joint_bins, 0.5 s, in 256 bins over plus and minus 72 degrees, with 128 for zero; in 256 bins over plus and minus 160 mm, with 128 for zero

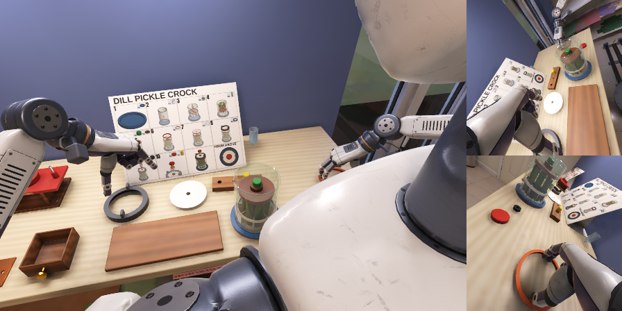R joints 63 82 -88 105 113 -42 -59, 439 -349 15, 1 1 -100, 45 89 1, 73, tips 15 5 125, 24 93 126, 6 93 125, -10 40 66, -21 39 60. L joints 52 62 -33 109 99 -83 -28, 487 264 217, 1 0 -100, -38 92 0, 71, tips 16 12 123, 15 -105 124, 6 -44 74, -10 -40 66, -21 -39 60. Torso joints 744. Base. Camera 2 203 621, 72 -29 -63, -39 -92 -2

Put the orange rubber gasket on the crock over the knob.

130 129 129 130 127 125 131 248 128 125 127 128 129 128 128 129 127 128 128 128 128 128 128 128 128 128 128 128 128 128 189 128 128 128 128 128 128 128 128 128 128 128 128 128 128 128 128 128 128 128
